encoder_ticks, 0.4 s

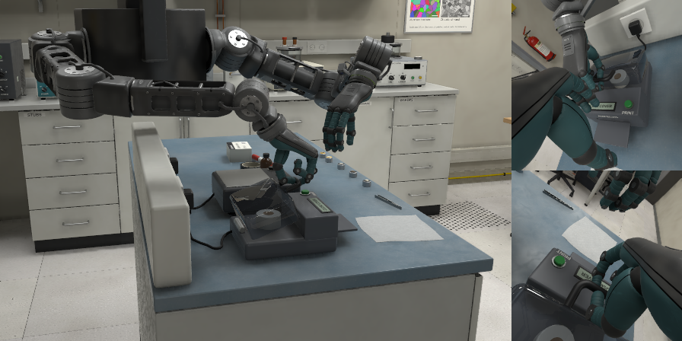R joints 80 2 -86 64 90 -54 -19, 560 172 125, 0 -1 -100, 22 98 -1, 0, tips 19 38 103, 24 57 110, 6 45 62, -11 43 56. L joints 35 59 -19 103 93 -84 -39, 508 316 201, 2 -1 -100, -41 91 -2, 69, tips 15 -5 125, 21 -89 126, 4 -89 126, -12 -89 122. Torso joints 413. Base. Camera 1574 -416 494, -87 42 -27, 43 90 0
2958,2069,1073,2782,3070,1432,1835,0,19,38,103,24,57,110,6,45,62,-11,43,56,2449,2724,1832,3225,3107,1093,1609,69,15,-5,125,21,-89,126,4,-89,126,-12,-89,122,413,0,0,2048

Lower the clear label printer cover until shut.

2923,2024,1063,2714,3061,1463,1803,0,19,43,103,21,46,101,6,45,62,-10,42,56,2448,2723,1833,3222,3110,1092,1609,69,15,-5,125,21,-89,126,4,-89,125,-12,-89,122,413,0,0,2048
